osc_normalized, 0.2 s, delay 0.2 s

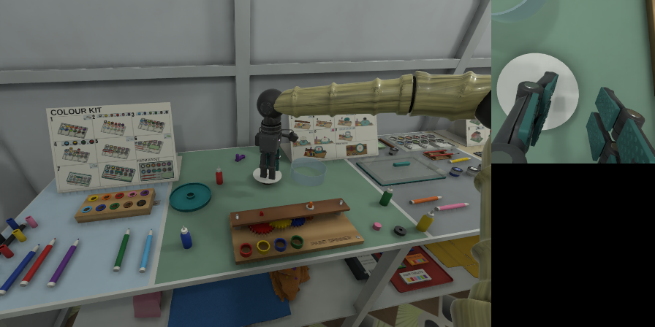R 721 -234 884, -1 -4 -100, -84 54 -1, 44. Base. Camera 138 -20 1305, 82 -18 -54, -21 -98 0

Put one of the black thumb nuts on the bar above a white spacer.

[0.283, -0.042, -0.026, -0.011, -0.017, -0.227, 0.21, 0.000, 0.000, 0.000]
